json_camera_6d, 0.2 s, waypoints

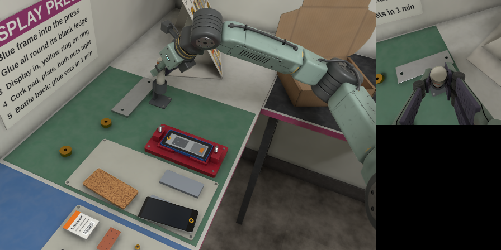R -78 -159 951, -49 22 84, 72 -45 53, 23. Base. Camera 661, 6 -72 -69
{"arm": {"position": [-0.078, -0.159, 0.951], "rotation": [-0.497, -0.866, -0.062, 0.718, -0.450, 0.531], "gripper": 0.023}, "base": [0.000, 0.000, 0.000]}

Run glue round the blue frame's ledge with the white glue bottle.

{"arm": {"position": [-0.075, -0.184, 0.925], "rotation": [-0.496, -0.866, -0.062, 0.718, -0.450, 0.531], "gripper": 0.020}, "base": [0.000, 0.000, 0.000]}
